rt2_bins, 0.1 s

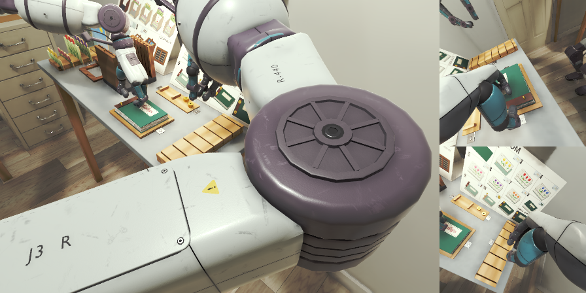R 720 42 191, -34 -4 -94, 93 13 -34, 14, tips 21 40 153, 34 75 154, 10 75 155. L 640 326 33, -16 9 -98, -21 97 13, 18, tips 24 -32 133, 25 -86 136, 9 -55 93. Base. Camera 369 -446 578, 48 54 -69, 78 -62 6

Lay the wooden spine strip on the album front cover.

0 128 128 128 128 128 128 225 128 128 128 128 128 128 128 128 128 129 126 135 128 128 128 218 128 128 128 128 128 128 128 128 128 128 128 128
